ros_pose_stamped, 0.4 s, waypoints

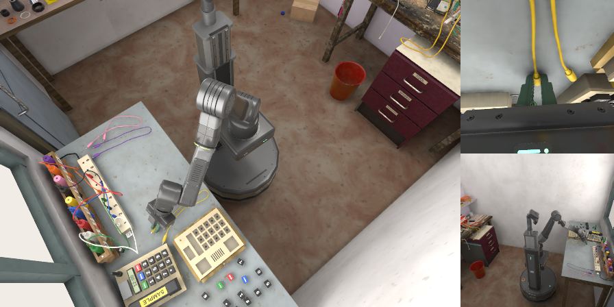R 270 -605 16, 9 -54 -84, 99 15 1, 11. Base. Camera 617 -469 1155, -34 23 -91, 60 80 -2
pose: {position: {x: 0.2695, y: -0.6046, z: 0.0157}, orientation: {x: 0.625, y: 0.727, z: -0.183, w: 0.217}}
gripper: {position: 0.0108}
base: {forward: 0.0000, left: 0.0000, turn_left: 0.000}

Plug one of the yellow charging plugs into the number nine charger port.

pose: {position: {x: 0.2681, y: -0.6043, z: 0.0253}, orientation: {x: 0.632, y: 0.719, z: -0.183, w: 0.223}}
gripper: {position: 0.0000}
